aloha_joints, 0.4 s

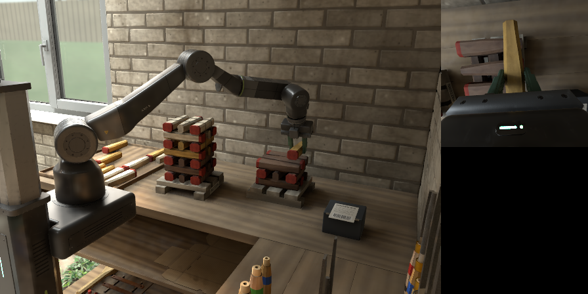R joints 38 68 29 13 67 -43, 676 -497 200, 34 1 -94, 3 -100 0, 39. Torso joints 517. Base. Camera -689 -893 625, 84 45 -29, 48 -88 1
[0.659, 1.190, 0.510, 0.234, 1.175, -0.750, 0.36, 0.517, 0.000, 0.000, 0.000]

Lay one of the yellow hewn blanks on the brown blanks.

[0.657, 1.207, 0.516, 0.236, 1.152, -0.754, 0.24, 0.517, 0.000, 0.000, 0.000]
